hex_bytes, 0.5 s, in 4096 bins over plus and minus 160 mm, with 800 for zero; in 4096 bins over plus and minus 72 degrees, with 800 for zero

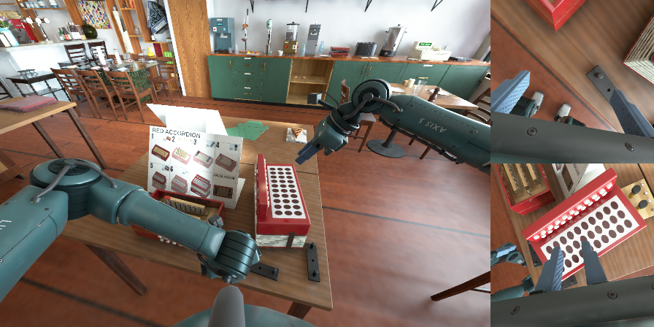R 159 301 416, -46 87 20, 40 1 91, 26. L -41 511 222, -12 93 33, 95 0 32, 110. Base. Head -4 38. Camera 630, 0 62 79, 100 0 0

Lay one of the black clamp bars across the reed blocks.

800800800800800800C39747AAF96D708899A4400F800800800800800
